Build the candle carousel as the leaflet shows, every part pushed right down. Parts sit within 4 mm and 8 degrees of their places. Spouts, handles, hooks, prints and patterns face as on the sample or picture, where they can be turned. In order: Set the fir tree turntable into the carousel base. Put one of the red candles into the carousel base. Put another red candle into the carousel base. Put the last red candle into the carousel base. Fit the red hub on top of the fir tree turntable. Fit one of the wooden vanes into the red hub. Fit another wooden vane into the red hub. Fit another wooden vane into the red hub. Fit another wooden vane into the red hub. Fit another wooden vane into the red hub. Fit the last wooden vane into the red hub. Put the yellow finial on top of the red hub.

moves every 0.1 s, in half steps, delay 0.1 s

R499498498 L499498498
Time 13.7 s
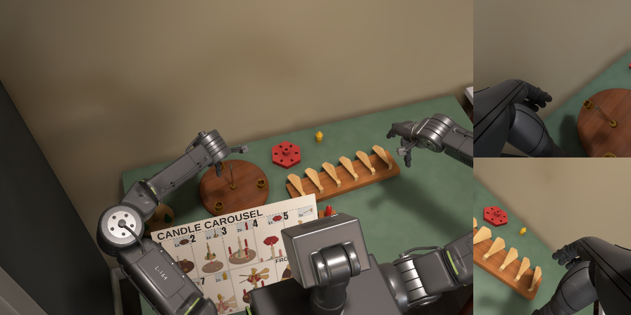C554 R590792466500600500471500596081t513490603i518589604m503590605r489590602l476588586e642737384 L468799468500600500529500404080t513510603i518411604m503410605r489410602l476412586e426750387

hold
Ri501500500r500491501l500498501
Rm501500500r500464495l502480506
Ri502500500m502500500r502446473l505455497
Rr502457456l506449473
Rl503468461
Rl502490471
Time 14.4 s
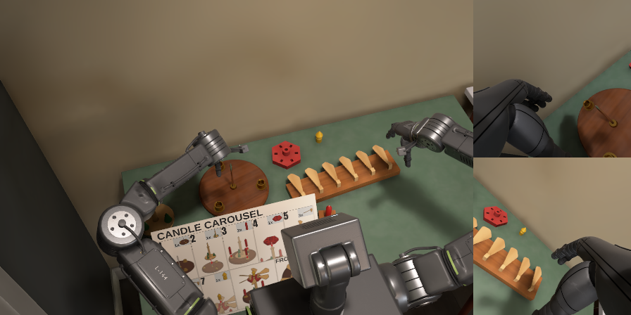C554 R590792466500600500471500596081t513490603i520589604m505590605r491534569l482535573e642737384 L468799468500600500529500404080t513510603i518411604m503410605r489410602l476412586e426750387

Rl500500486
Rr500500496
R499490496504500501500r500500498l500500498 L499492498
R499474496510500503500r500500498l500500499 L499480498
R500446494521500506500r500500499 L499456498
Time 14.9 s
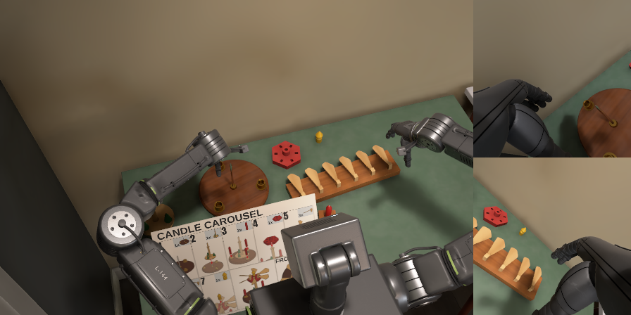C554 R590792466499600501471499596081t513489603i520589604m505590605r491533557l482533551e642737384 L468799468500600500529500404080t513510603i518411604m503410605r489410602l476412586e426750387

R502416492535500510500 L499426496e515458490
R503408490540500512500 L501394496e526434483
R503418490535500510500r500501499 L501366496e539412474
R502442494523500507500 L499348496e548406470
L499338498e557408471
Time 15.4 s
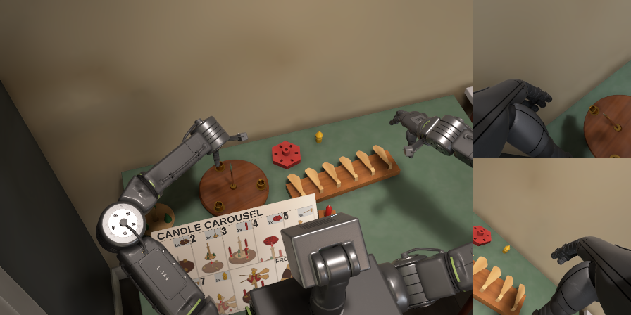C554 R590777466493597521472478593081t513489603i520589604m505590605r491534556l482533551e645739374 L468782468500600500529500404080t513510603i518411604m503410605r489410602l476412586e431738383

R499486498 L499336498e562414472
L499334498e571420477
L499342496e575430480
L499356496e572444488
L499386496e562460495
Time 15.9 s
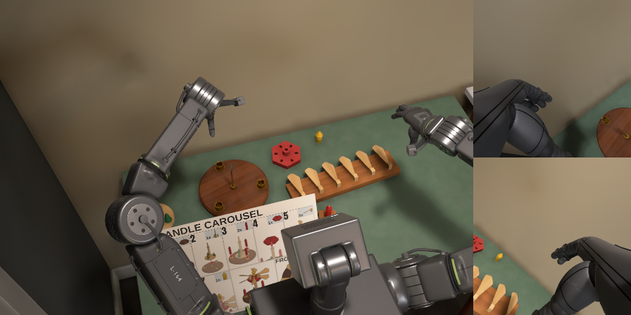C554 R590775466492597524472474593081t513489603i520589604m505590605r491534556l482533551e645739373 L468751468500600499529499404080t513510603i518411604m503410605r489410602l476412586e444722379

L499418496e548472500
L499448496e533484501
hold
hold
L499496498
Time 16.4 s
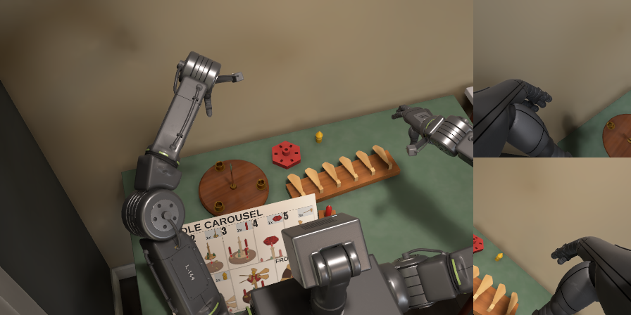C554 R590775466492597524472474593081t513489603i520589604m505590605r491534556l482533551e645739373 L468737468500600500528500404080t513510603i518411604m503410605r489410602l476412586e450719378

R499498498
hold
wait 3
R497496495 L495498494
hold
hold
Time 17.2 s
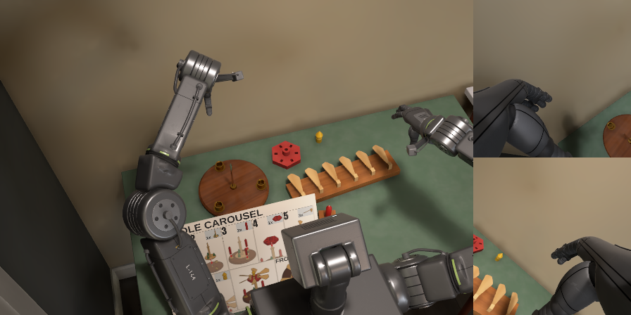C554 R590775466492597524472474593081t513489603i520589604m505590605r491534556l482533551e645739373 L468737468500600500528500404080t513510603i518411604m503410605r489410602l476412586e450719378

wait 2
L499498498
R499488498e498486499 L499490498e500490500
R499472498e498470499 L499474496e500474500
R499454496e498454499 L499454496e502458501
R497438495e498446499 L497436495e505448504
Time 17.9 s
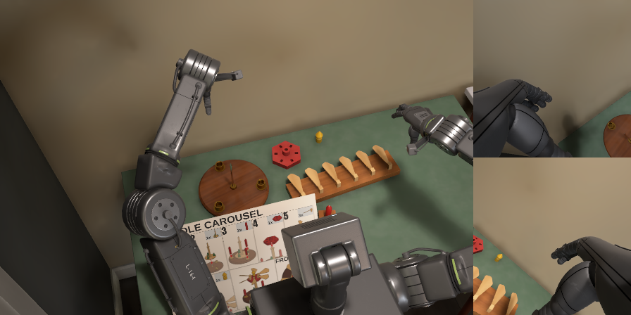C554 R590772466492597524472474593081t513489603i520589604m505590605r491534556l482533551e644735373 L468735468500600500528500404080t513510603i518411604m503410605r489410602l476412586e450716378

R497434495e499444502 L499434498e505444504
R499434498e499442502 L499434498e503442503
R499436498e499440502 L499438498e501442502
R499438498e499440502 L499438498e501442502
R499438498e499440502 L497440497e499442502
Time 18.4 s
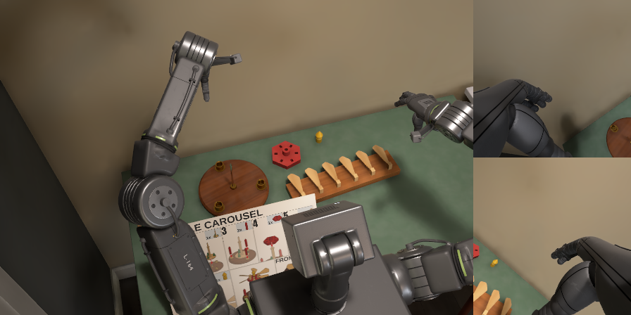C554 R590760466492597524472474593081t513489603i520589604m505590605r491534556l482533551e644724373 L468722468500600500528500404080t513510603i518411604m503410605r489410602l476412586e451704379

R499446498e499442502 L497448495e496442499
R499462498e501452502 L497462495e494452498
hold
hold
L499498498
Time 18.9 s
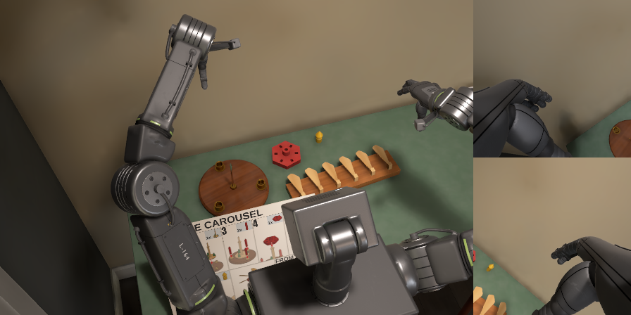C554 R590752466492597524472474593081t513489603i520589604m505590605r491534556l482533551e644716373 L468714468500600500528500404080t513510603i518411604m503410605r489410602l476412586e450696378

hold
hold
hold
B501499501
B507495511
B517488528
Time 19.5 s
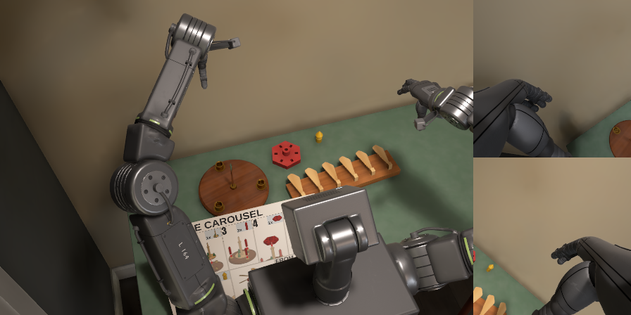C554 R589752467492597525472474592081t513489603i520589604m505590605r491534556l482533551e644716375 L467714468500600500529500404080t513510603i518411604m503410605r489410602l476412586e450696379

B529480545
R499504510500500500500 B536475555
B537474557
B531478549
B521485534
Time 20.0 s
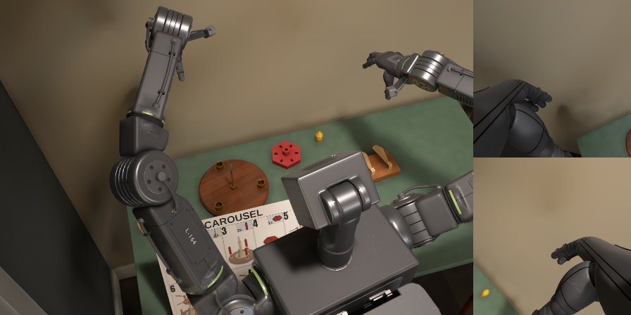C554 R570753497488597522455475586081t513489603i520589604m505590605r491534556l482533551e641715414 L450715476500600499546499411080t513510603i518411604m503410605r489410602l476412586e449696383

hold
hold
hold
hold
hold
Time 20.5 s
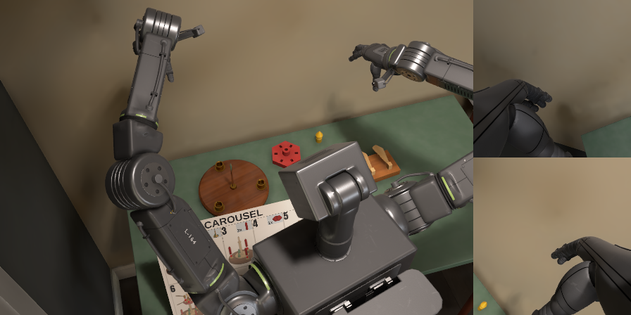C554 R567751496487596523453473584081t513489603i520589604m505590605r491534556l482533551e640715418 L447713472500600500548500412080t513510603i518411604m503410605r489410602l476412586e449696382

R500504509
hold
hold
hold
hold
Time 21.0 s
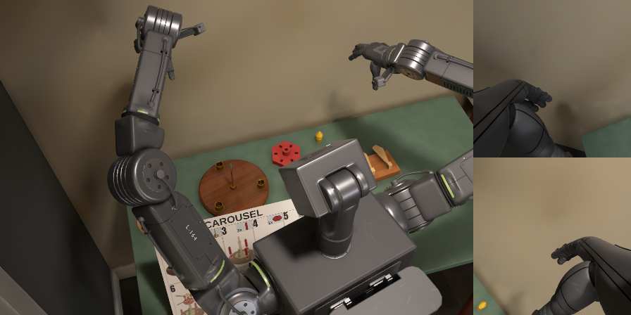C554 R567752498487597523453474584081t513489603i520589604m505590605r491534556l482533551e640716418 L447714474500600500548500412080t513510603i518411604m503410605r489410602l476412586e449696382

hold
hold
hold
R501500498499502506500
R504502505495504513500
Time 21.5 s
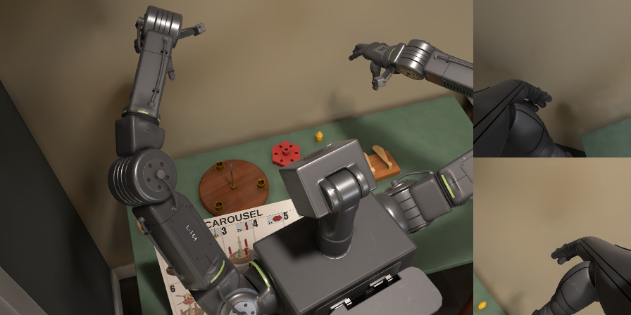C554 R567752498487597522454474585081t513489603i520589604m505590605r491534556l482533551e640716419 L447714474500600500548500412080t513510603i518411604m503410605r489410602l476412586e449696383

R506508515491506525500e519544520
R504514525486506533500e524564531
R501524535480506544500e527584542
R492534544476506553500e523600554
R476544548472506560500e514614567
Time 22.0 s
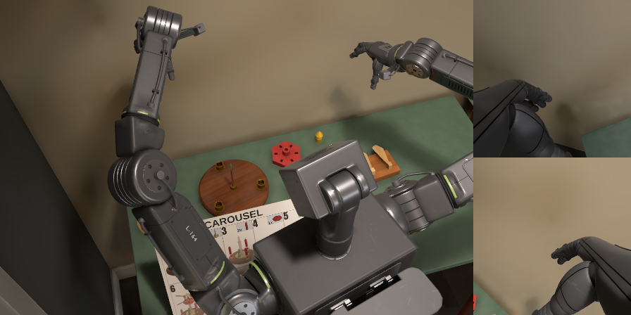C554 R567755503465593514463473589081t513489603i520589604m505590605r491534556l482533551e645728424 L447714474500600500548500412080t513510603i518411604m503410605r489410602l476412586e449696383

R452556551464504565500e501628581 L498498495
R422564551459498566500e484636596
R386570549456492565500
R347570542453484561500e428630627
R306568526451478555500e397612633
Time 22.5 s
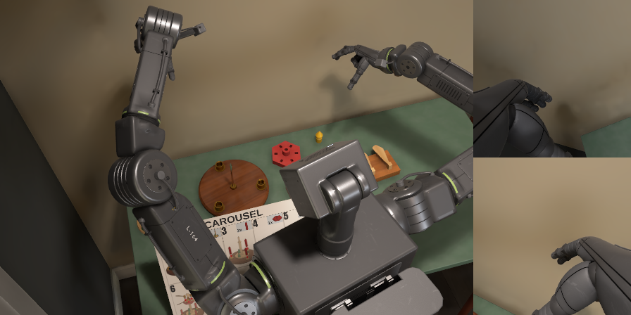C554 R550767513429569489471485594081t513489603i520589604m505590605r491534556l482533551e641754443 L447714474500600500548500412080t513510603i518411604m503410605r489410602l476412586e449696382

R269558506452472547500e366590636
R237544477457466533500e336558636
R218530448463460521500e312530627
R211518419470458509500e293496612
R216510394480458498500e282466590
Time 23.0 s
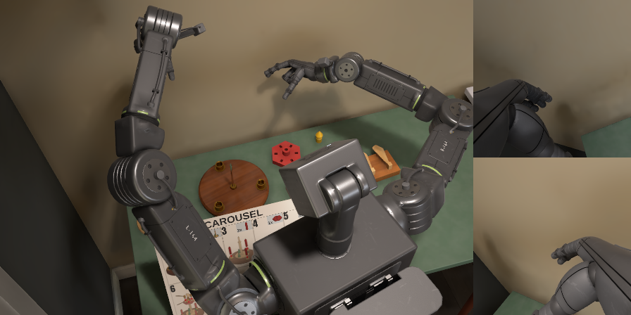C554 R501775509422543454451504587081t513489603i520589604m505590605r491534556l482533551e610766469 L447714474500600500548500412080t513510603i518411604m503410605r489410602l476412586e449696382

R233506376491460488500e280440564
R256504366503464479500e282416536 Le500502504
R284504366514470474500e289400510
R314504373523476471500e305390485
R343504387532480472500e324392463
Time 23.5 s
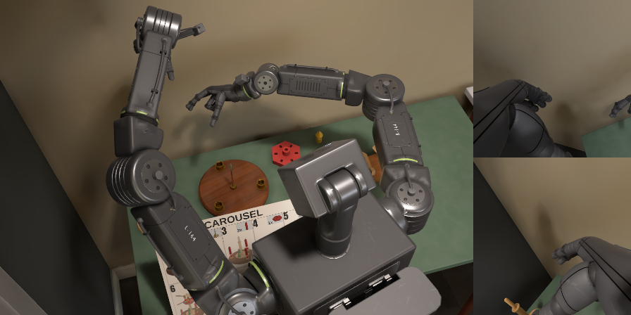C554 R454777484442552437432512572081t513489603i520589604m505590605r491534556l482533551e569751476 L447714474500600500548500412080t513510603i518411604m503410605r489410602l476412586e449696382

R370502404538486473500e343394446
R395500422540490476500e362404436
R416496440541494479500e383416431
R434492455536496483500e405430432
R449490468532498488500e425448441
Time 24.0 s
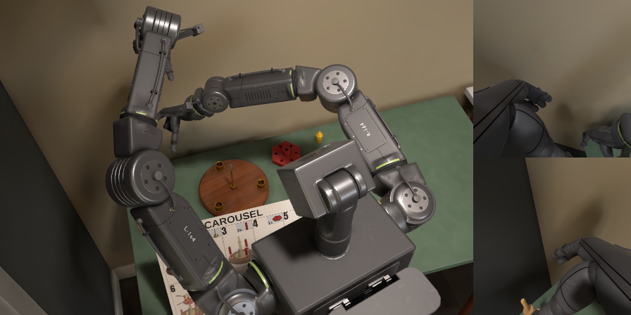C554 R433778469457574448428506569081t513489603i520589604m505590605r491534556l482533551e543732465 L447714474500600500548500412080t513510603i518411604m503410605r489410602l476412586e449696382

R462488477527498492500e445462451
R476490485519498494500e462478465
R488494489513500498500
R496496495
hold
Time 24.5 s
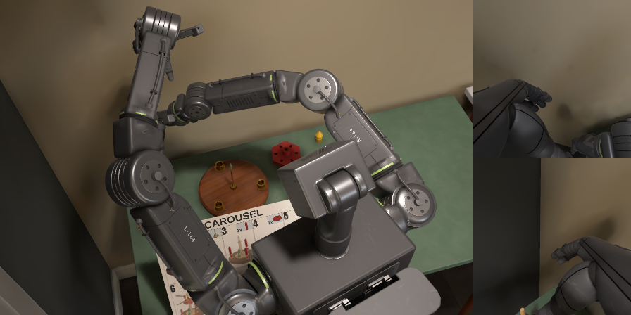C554 R427777466460582458427500569081t513489603i520589604m505590605r491534556l482533551e535726458 L447714474500600500548500412080t513510603i518411604m503410605r489410602l476412586e449696382

hold
R504498497
hold
Ri500499500
R504504497t500506501i500491501m500494500
R505516498500498500500t500511501i500486501m500488500
R507538499t500511501i500486501m500488500
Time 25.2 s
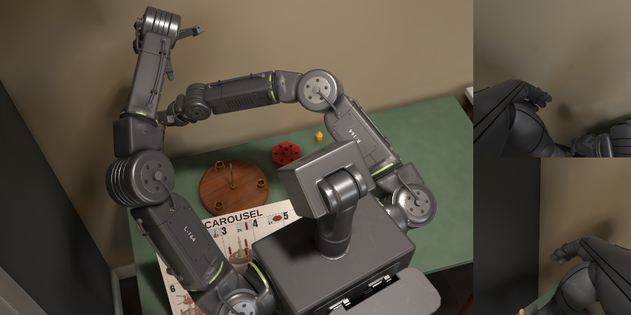C554 R427778466460582458427500569074t513495604i520580605m505584605r491534556l482533551e535726458 L447714474500600500548500412080t513510603i518411604m503410605r489410602l476412586e449696382

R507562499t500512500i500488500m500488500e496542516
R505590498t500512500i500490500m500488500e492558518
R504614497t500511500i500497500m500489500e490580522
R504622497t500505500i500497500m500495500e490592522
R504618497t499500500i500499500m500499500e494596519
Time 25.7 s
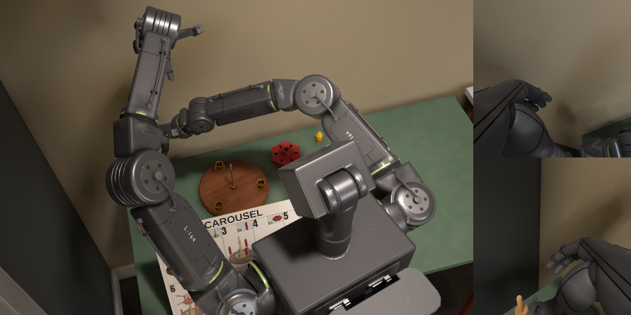C554 R428795467461582458427500568044t513511605i520568606m505567605r491534556l482533551e534737461 L447714474500600500548500412080t513510603i518411604m503410605r489410602l476412586e449696382

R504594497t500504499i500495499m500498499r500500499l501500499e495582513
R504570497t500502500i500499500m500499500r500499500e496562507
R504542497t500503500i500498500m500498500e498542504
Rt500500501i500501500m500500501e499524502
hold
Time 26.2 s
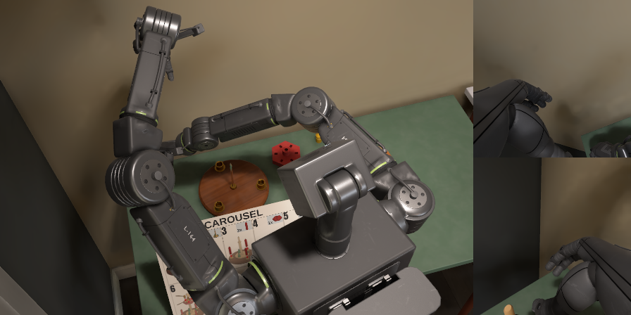C554 R428809466461582458427500568039t512513605i520565605m505565605r491533555l482533550e533748463 L447714474500600500548500412080t513510603i518411604m503410605r489410602l476412586e449696382

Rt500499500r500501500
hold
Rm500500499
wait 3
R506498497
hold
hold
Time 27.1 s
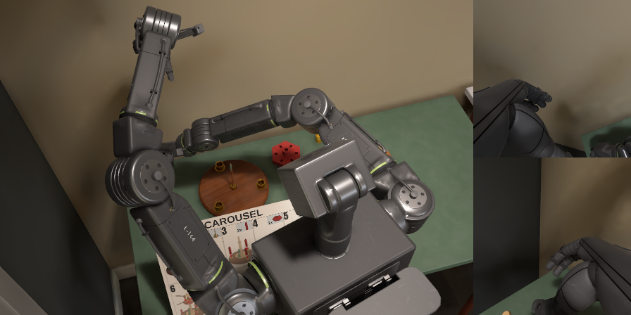C554 R428809467461582458427500568040t512513605i520565605m505566605r492534555l482533550e533748463 L447714474500600500548500412080t513510603i518411604m503410605r489410602l476412586e449695382

hold
hold
R514498496500498500500
R524496493500496500500
R545494488500488500500
R559492484500482500500
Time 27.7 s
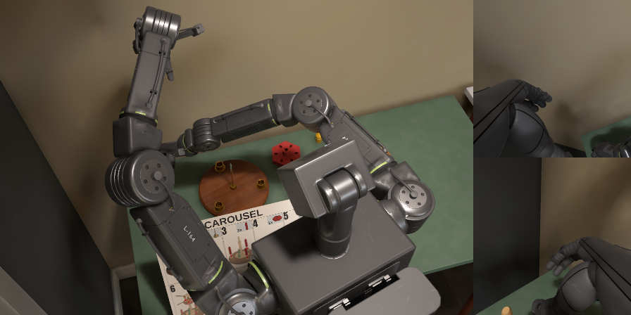C554 R430809466461582458426500567040t512513605i520565605m505566605r492534555l482533550e536747465 L447714474500600500548500412080t513510603i518411604m503410605r489410602l476412586e449695382

R559496484500480500500
R546502487500484500500
R528504490
hold
R507502495
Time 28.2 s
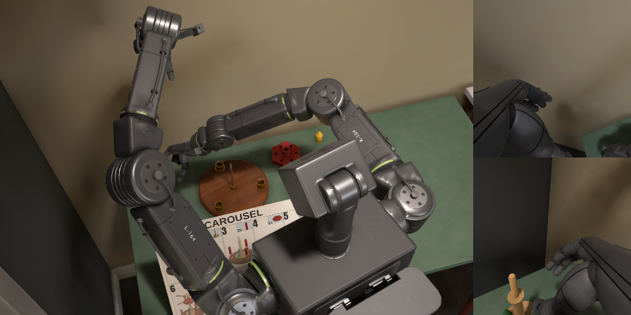C554 R439809464466582454420500560040t512512605i520565605m505566605r492534555l482533550e543748469 L447714474500600500548500412080t513510603i518411604m503410605r489410602l476412586e449695382

R505500496
hold
hold
R499510490500498500500
R493522483
R487538474
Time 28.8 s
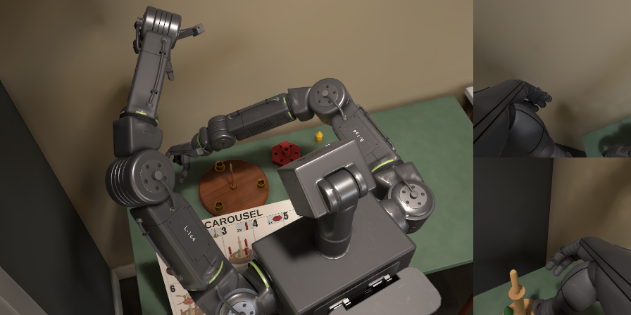C554 R439810463466582454419500559040t512513605i520565605m505566605r492534555l482533550e543749469 L447714474500600500548500412080t513510603i518411604m503410605r489410602l476412586e449695382

R483548468500498500500e474544490
R480552466e477556488
R482550467e481560489
R482548470e480552487
R484544471
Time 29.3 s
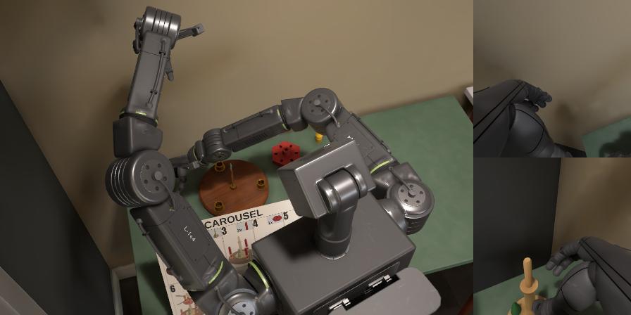C554 R435819458467582453418500558040t512513605i520565605m505566605r492534555l482533550e538757467 L447714474500600500548500412080t513510603i518411604m503410605r489410602l476412586e449696382

R485540473
R488534475t500503500i500497500m500498500
R493524483t500505500i500495500m500496500
Rt500505500m500496500
Rt500505500i500496500m500496500
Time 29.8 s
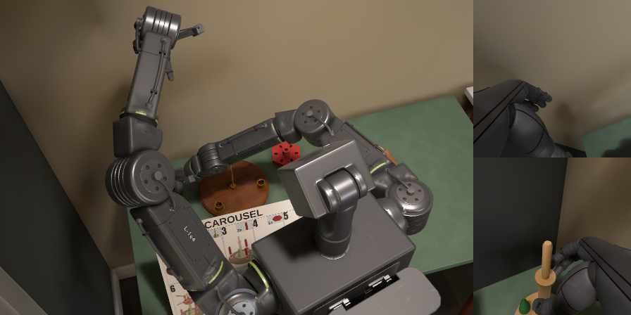C554 R432827454467582453418500558034t512516605i520562605m505563605r492534555l482533550e535762464 L447714474500600500548500412080t513510603i518411604m503410605r489410602l476412586e449695382

Rt500505500i500496500m500496500
Rt500504500i500496500m500496500
Rt500505500i500496500m500496500
Rt500505500i500496500m500496500
Rt500505500i500496500m500496500
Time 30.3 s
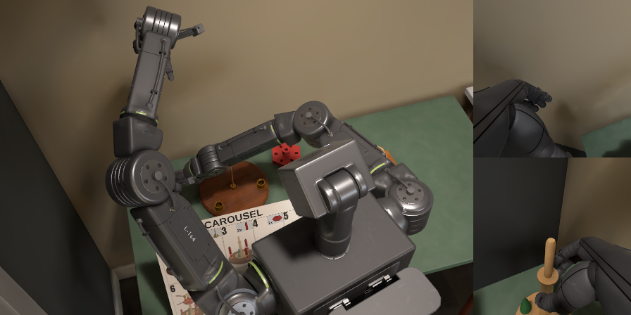C554 R432827454467582453419500558022t513522605i520556605m505557605r492534555l482533550e535762464 L447714474500600500548500412080t513510603i518411604m503410605r489410602l476412586e449695382

Rt500505500i500496500m500496500
Rt500505500i500495500m500496500
Rt500503500i500497500m500496500
Rt500502499i500499500m501500500
Rt500507498i499497499m500499499r500500499
Rt501512496i499495498m500497498r500500497l500500498
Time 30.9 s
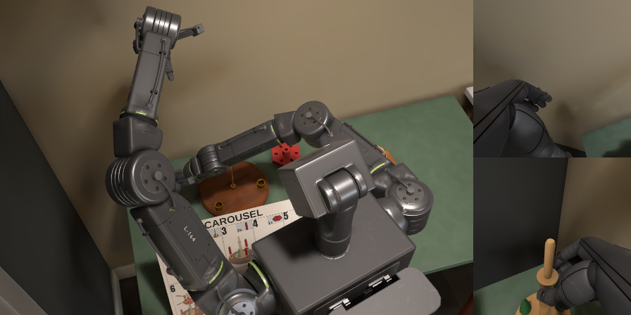C554 R432827454467582453418500558014t513526605i520552606m506553605r492534555l482533550e535762464 L447714474500600500548500412080t513510603i518411604m503410605r489410602l476412586e449695382

Rt501514496i499494498m499495498
R504496497t501513496l501500498
R504488497i499494498m500495498r500500498l501501498
R503474499500502500500r500500498
R506452501500506500500t502512496r500500498l500500498
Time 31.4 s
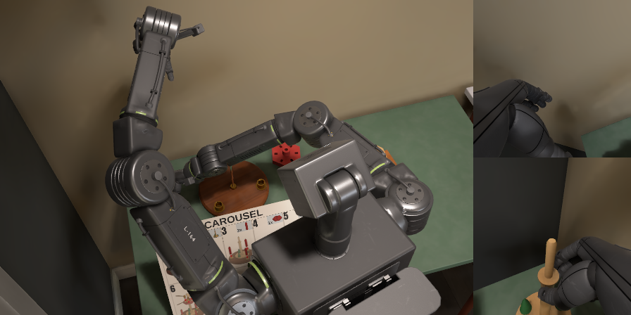C554 R432826454467582453419500558012t512528604i520552605m505553605r492534552l483533547e535762464 L447714474500600500548500412080t513510603i518411604m503410605r489410602l476412586e449695382

R512428502500514500500
R532400513500524500500r500500498l500500498
R553378524500536500500
R578370541500548500500e588430539
R599372552502554501500r500501498l500501499e601430537
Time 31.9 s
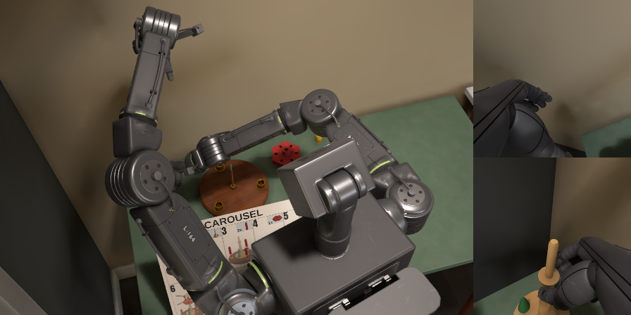C554 R437810456461582458427501569012t513528604i520552605m506553605r492534549l482533544e544751470 L447714474500600500548500412080t513510603i518411604m503410605r489410602l476412586e449695382

R618382564502558501500e612432532
R628394570500560500500e616440525
R635408574500560500500e617444516
R639420576500560500500e616452509
R633444573500558500500e607466504
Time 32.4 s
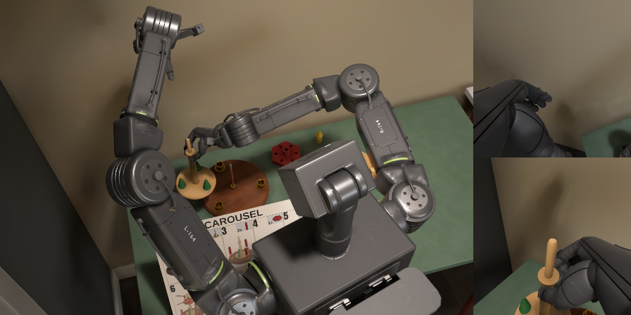C554 R459789470447582477459500591012t513528604i520552605m506553605r492535548l482534544e567740475 L447714474500600500548500412080t513510603i518411604m503410605r489410602l476412586e449696382

R621468566498554499500e589480501
R589498546499542497500
R555518528499528497500
R527522513501516498500
hold
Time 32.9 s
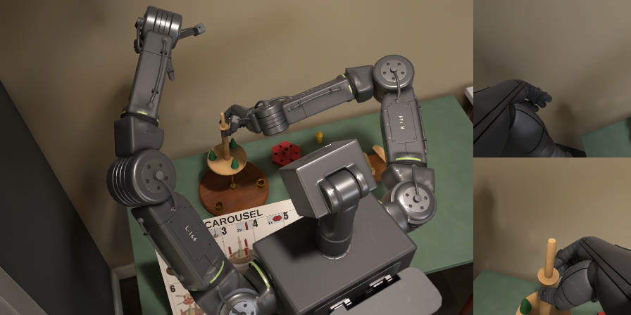C554 R478785481443582493488500599012t513528604i520552605m506553605r492535548l482534544e579738475 L447714474500600500548500412080t513510603i518411604m503410605r489410602l476412586e449696382

hold
hold
hold
R500506496499500497500
R498512495498500495500
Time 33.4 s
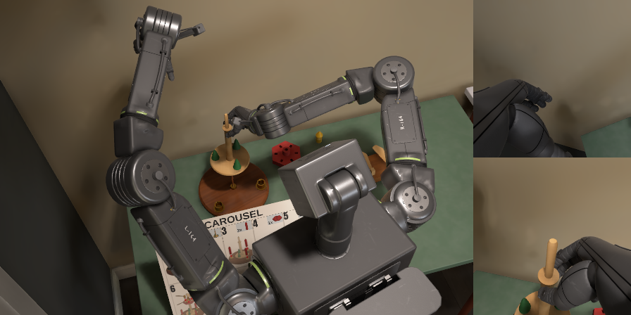C554 R478787482443582494490500600012t513528604i520552605m506553605r492535548l482534544e579739475 L447714474500600500548500412080t513510603i518411604m503410605r489410602l476412586e449695382

R497516494
R498514495
R500514496
R502514496
R502514496
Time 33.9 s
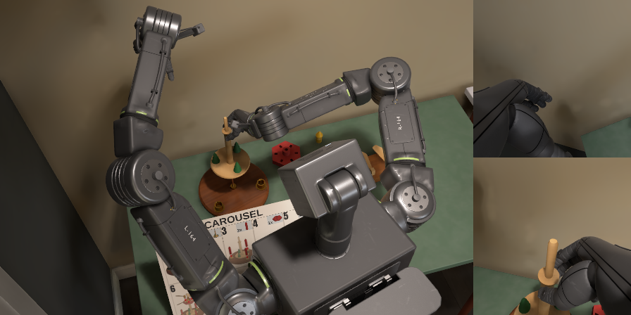C554 R478790481445583494491501600012t513528604i520552605m506553605r492535548l482534544e577740475 L447714474500600500548500412080t513510603i518411604m503410605r489410602l476412586e449695382

R501514498
R501514498
R501512498
hold
hold
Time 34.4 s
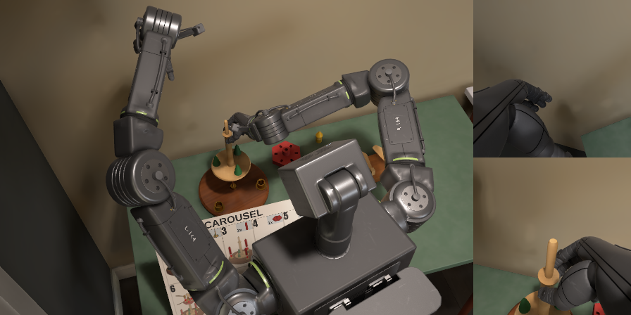C554 R478793481445583494490501600012t513528604i520552605m506553605r492535548l482534544e577742476 L447714474500600500548500412080t513510603i518411604m503410605r489410602l476412586e449695382

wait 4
R499500497
Rt503512496m499494498r500501499l500501499
hold
hold
R501508498
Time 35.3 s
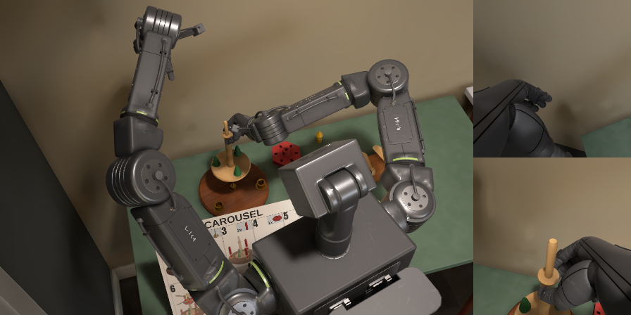C554 R478793481445583494490501600012t513528604i520552605m505552605r492535547l482535543e577742476 L447714474500600500548500412080t513510603i518411604m503410605r489410602l476412586e449695382

R501522498
R501544498e494520503
R501562498e486534504
R501574498e488542505
R502582496e486548504
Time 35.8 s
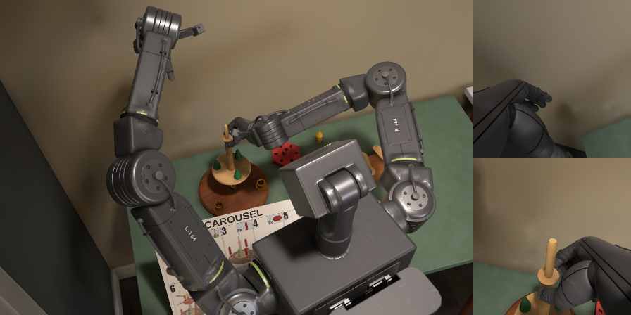C554 R478800481445583494491501600012t514528604i520552605m505552605r492536547l482535543e576746476 L447714474500600500548500412080t513510603i518411604m503410605r489410602l476412586e449695382

R502582496t501512496m500495498r499501500e485546503
R502578496
R502562496
R502548496
R502532496
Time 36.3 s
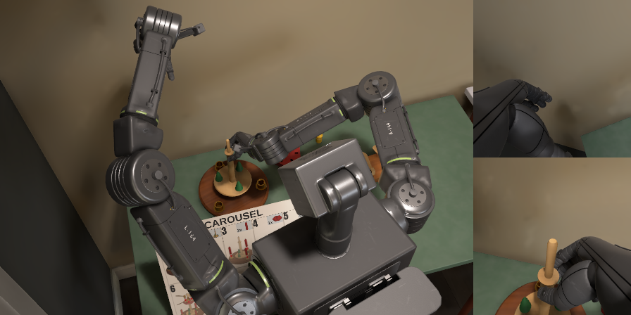C554 R478815481445583494490501600012t513528604i520552605m505552605r491536547l482535543e573755477 L447714474500600500548500412080t513510603i518411604m503410605r489410602l476412586e449695382

R501524498
R501520498
R501516498t501509498i499495499m500496499
Rt500503499i500498499m500499499
R501502498t500499500i500501500m500501500
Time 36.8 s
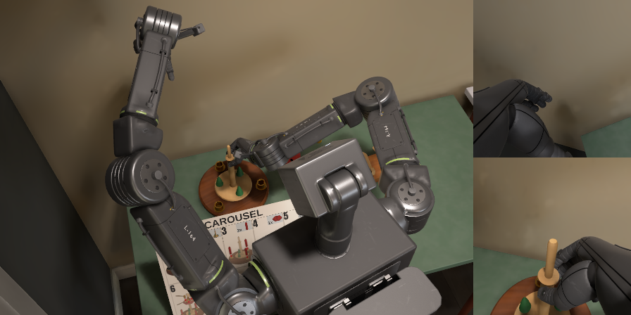C554 R478820481445583494490501600012t513528605i520552605m505552605r491536547l482535543e573758477 L447714474500600500548500412080t513510603i518411604m503410605r489410602l476412586e449695382

R501500498t500499500i500501500m500501500
Rt500498500i500502500m500502500
Rt500498500i500502500m500503500
Rt500493500i500506500m500506500r500499501l500499501
Rt499491500i500508500m500508501r500500503
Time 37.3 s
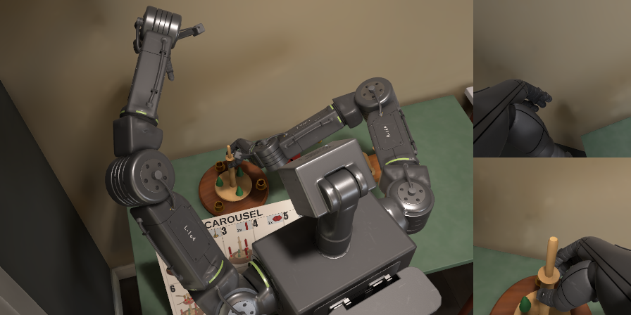C554 R478820481445583494490501600018t513525605i520555605m505556605r491536547l482535543e573758477 L447714474500600500548500412080t513510603i518411604m503410605r489410602l476412586e449695382

Rm500505501r500499504l501498504
Rm500503500l500499503
Rr501498504l501499505
R504492497r500499504
R510482499r500499503l501500503
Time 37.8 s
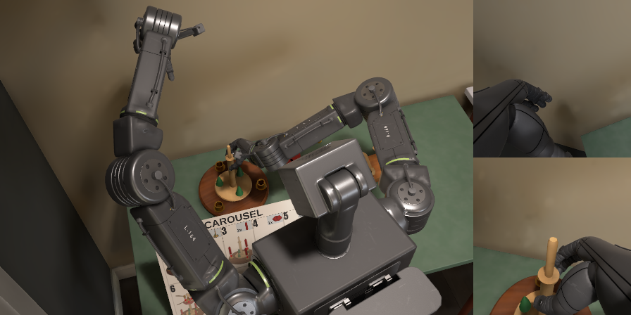C554 R478820481445583494490501600033t512517605i520562605m505562605r492534552l482533548e573758477 L447714474500600500548500412080t513510603i518411604m503410605r489410602l476412586e449695382

R519462499
R531440501r500500501l500500501e538456501
R540420502
R546410503
R542414502
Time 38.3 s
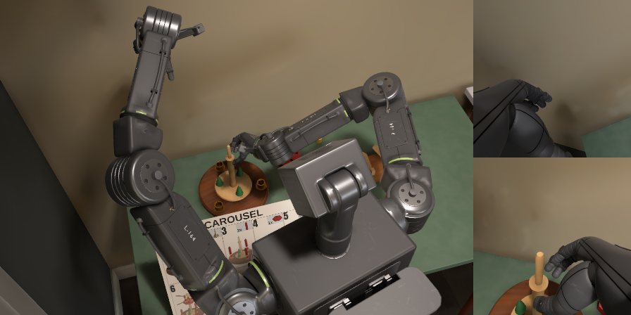C554 R483811482445583494491501600033t512516605i520562605m505562605r492534555l482533550e580750477 L447714474500600500548500412080t513510603i518411604m503410605r489410602l476412586e449695382

R533432502
R522452501
hold
hold
hold
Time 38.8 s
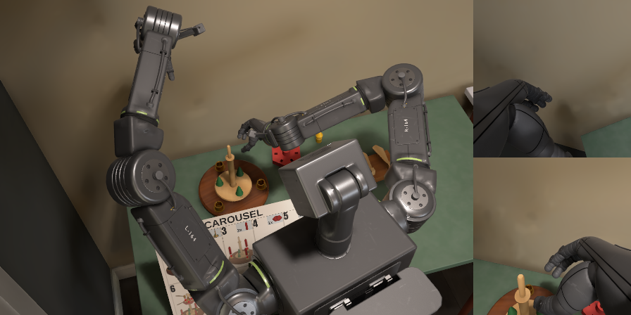C554 R488800482445583494490501600033t512516605i520562605m505562605r492534555l482533550e587745476 L447714474500600500548500412080t513510603i518411604m503410605r489410602l476412586e449695382

hold
hold
Rt500497500i499504501m500496499
Rt500489501i497513501m499484489
Rt500480500i496520500m499478475
Rt500477499i495521498m500480463
